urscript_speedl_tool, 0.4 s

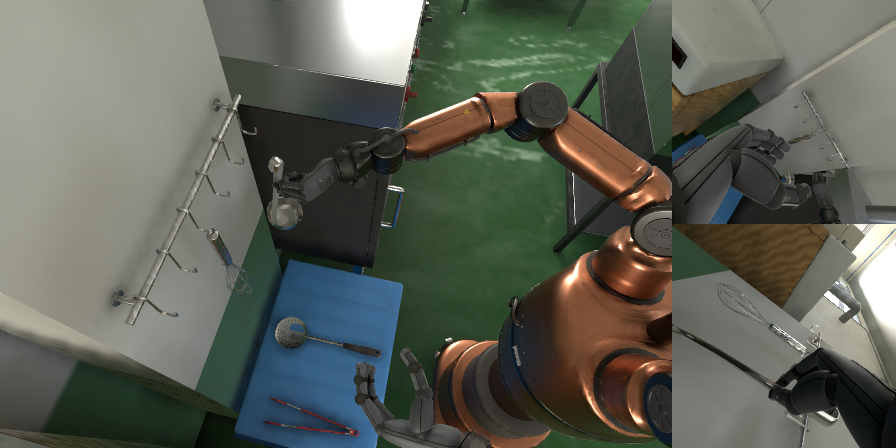R -113 678 473, -92 23 31, -34 -12 -93, 0, tips 13 35 104, 14 44 105, 6 38 53, -9 31 63. L 57 526 102, -27 -9 96, 83 -53 18, 46, tips 12 -10 104, 18 -68 105, 3 -68 105, -11 -69 102. Camera 2175, 0 87 49, 100 0 0

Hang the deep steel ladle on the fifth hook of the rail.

speedl(in_tool([-0.008, 0.000, -0.001, 0.00, 0.00, 0.00]), a=5) # right
rq_move(255) # right
set_thumb([0.000, 0.000, 0.000]) # right
set_index([0.000, 0.000, 0.000]) # right
set_middle([0.000, 0.000, 0.000]) # right
set_ring([0.000, 0.000, 0.000]) # right
speedl(in_tool([0.008, 0.004, 0.002, 0.00, 0.00, 0.00]), a=5) # left
rq_move(111) # left
set_thumb([0.000, 0.000, 0.000]) # left
set_index([0.000, 0.000, 0.000]) # left
set_middle([0.000, 0.000, 0.000]) # left
set_ring([0.000, 0.000, 0.000]) # left
